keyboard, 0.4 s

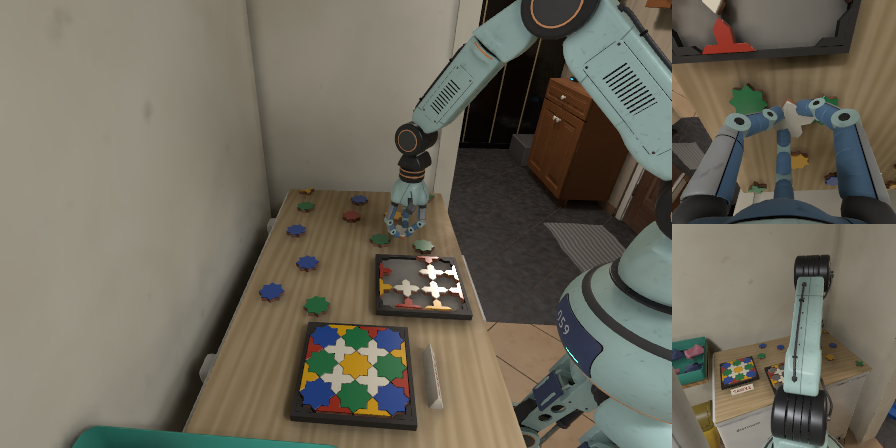R 174 524 816, -1 100 1, -79 -2 62, 22, tips 0 -8 146, 21 12 147, -21 12 147. Base. Camera 591, -1 52 85, 100 1 0

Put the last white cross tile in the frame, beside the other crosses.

> a6 s87 e7 x15
